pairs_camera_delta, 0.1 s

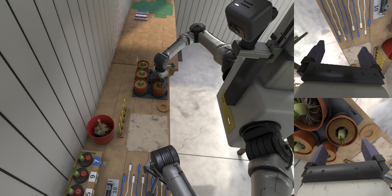R 78 -116 1175, -6 64 76, 65 60 -46, 94. L 45 304 674, -6 65 76, -82 -46 33, 94. Base. Camera 956, 6 -65 -76

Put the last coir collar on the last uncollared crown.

R: position x=-6 y=+33 z=-35 | L: position x=+0 y=+0 z=+0 rotation rx=-0.1 ry=+0.0 rz=+0.0 | base forward=+0 left=+0 turn_left=+0.0
